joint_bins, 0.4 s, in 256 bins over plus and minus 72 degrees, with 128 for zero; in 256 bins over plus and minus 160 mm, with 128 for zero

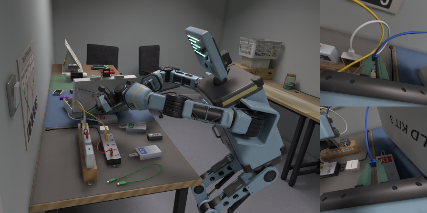R joints 129 44 -98 112 -145 57 75, 660 -157 104, 85 18 -50, 21 -98 1, 15. L joints 132 -5 -106 47 -130 63 81, 800 14 126, 84 18 -51, 22 -98 1, 11. Torso joints 321. Base. Camera 646 1180 630, -17 -92 -35, -99 14 9

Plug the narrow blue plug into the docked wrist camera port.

128 128 128 128 128 128 128 0 127 127 128 125 128 127 126 0 128 128 128 128
